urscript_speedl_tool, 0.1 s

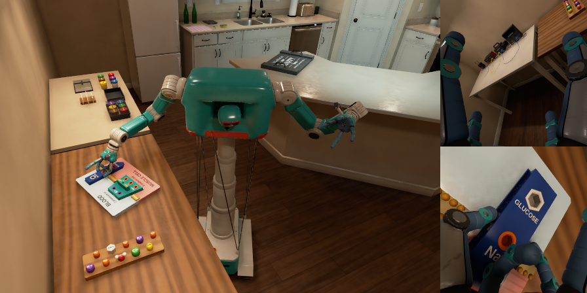R -594 1008 1190, -42 78 -47, -75 0 66, 54, tips 0 -33 123, 94 0 110, 0 34 124, 17 0 79. L 509 651 1059, -68 14 -72, -72 3 69, 126, tips 0 73 123, 73 0 123, 0 -73 123, -73 0 123. Base. Camera 1904, 2 57 82, 100 -3 0

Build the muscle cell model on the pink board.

speedl(in_tool([0.069, 0.000, -0.085, 0.00, 0.00, 0.00]), a=5) # right
rq_move(146) # right
set_thumb([0.000, 0.000, 0.000]) # right
set_index([0.000, 0.000, 0.000]) # right
set_middle([0.000, 0.000, 0.000]) # right
set_ring([0.000, 0.000, 0.000]) # right
speedl(in_tool([0.000, 0.000, 0.000, 0.00, 0.00, 0.00]), a=5) # left
rq_move(0) # left
set_thumb([0.000, 0.000, 0.000]) # left
set_index([0.000, 0.000, 0.000]) # left
set_middle([0.000, 0.000, 0.000]) # left
set_ring([0.000, 0.000, 0.000]) # left
set_base([0.000, 0.000, 0.00])
